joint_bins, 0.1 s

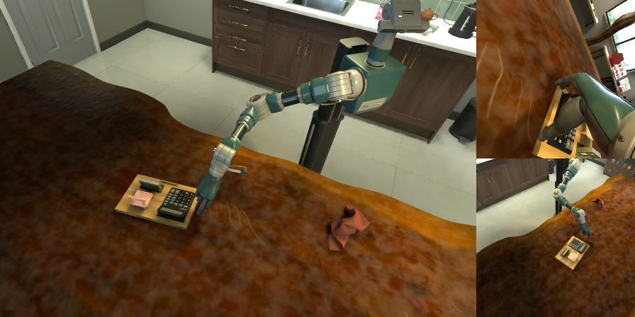R joints -48 43 59 82 50 -47 -11, 152 -754 824, -18 -24 -95, 80 -60 0, 96, tips 15 -12 123, 24 106 124, 6 106 125, -10 40 66, -21 40 59. Torso joints 713. Base. Camera 857 -972 1840, -63 31 -71, 38 92 7

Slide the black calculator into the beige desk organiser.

128 120 135 145 123 117 131 255 128 128 128 128 128 128 128 128 128 128 128 128 128 128 128 129 128 128 128
